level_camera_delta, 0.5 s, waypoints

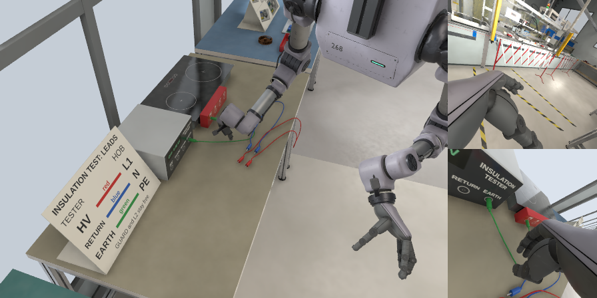R 19 1063 1213, 25 96 12, -44 0 90, 22, tips 15 29 124, 22 65 125, 5 65 125, -11 40 66, -27 37 59. L 376 827 486, -52 55 -65, -81 -8 58, 96, tips 15 12 123, 26 -105 124, 5 -106 125, -16 -106 122, -40 -102 103. Base. Camera 1158, 0 69 73, 100 0 0

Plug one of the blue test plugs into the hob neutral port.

R583512487523433490501t500500500i500501500m500500500r500500500l500500499 L500500500 B500500500
